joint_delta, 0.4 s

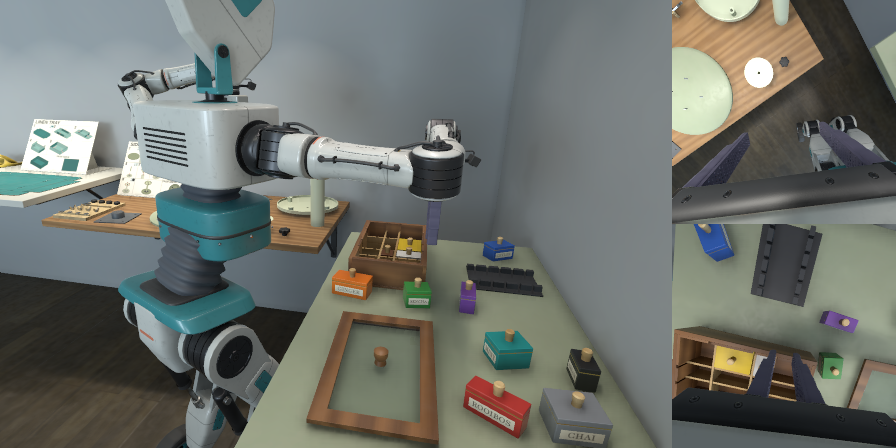R joints 79 84 -73 112 91 -96 86, 379 -426 120, 1 0 -100, -85 -52 -1, 30. L joints 141 66 -114 113 -63 104 -134, 359 320 276, 0 0 -100, 0 -100 0, 128. Torso joints 325. Camera -531 -839 480, 74 59 -32, 62 -78 2

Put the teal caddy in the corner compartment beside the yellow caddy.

R513657468500521522304512 L502498501498501502500500 T498
